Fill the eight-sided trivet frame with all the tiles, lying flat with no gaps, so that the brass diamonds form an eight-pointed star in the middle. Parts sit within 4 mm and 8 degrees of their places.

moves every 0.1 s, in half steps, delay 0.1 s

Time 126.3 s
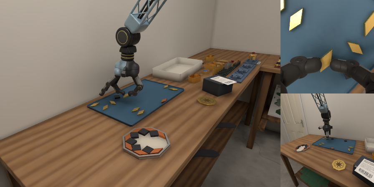C524 R481595464492600502402492519013t500478658i530614666m500515660r470613666e557444421

R523496369502524499500
R525500362500526497500e495466392
R525500362499526498500e497470391
R524500363499524498500
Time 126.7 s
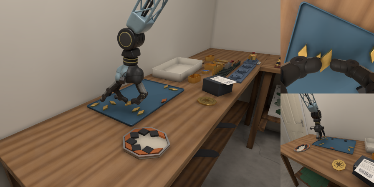C524 R486595437493600503407492536013t500478658i530613666m500515660r470613666e557437401

R524498363500524500500
R525500362502524499500
R523500366502524499500
R522502375499522498500
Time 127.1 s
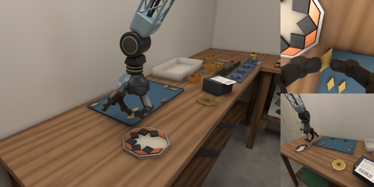C524 R491595409493600505415492551013t500478658i530613666m500515660r470613666e559433379

R520512393499520498500
R517522418499514498500
R511530437500510500500
R507528455500508500500
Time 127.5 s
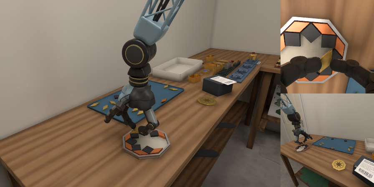C524 R494599391494600505421492561013t500478658i530613666m500515660r470613666e559434365

R507520472
R502508489
hold
hold
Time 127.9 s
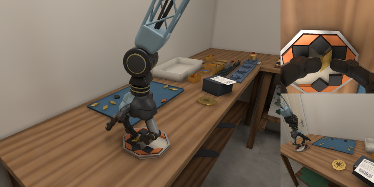C524 R495602388494600506422492562013t500478658i530613666m500515660r470613666e559436362

hold
R503504500499500498500
R507510502498502497500
R505512504
R501510502
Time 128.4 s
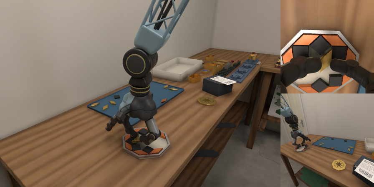C524 R496603388496600505423494563013t500478658i530613666m500515660r470613666e558437363

R500508500
R500508500
R501508502
hold
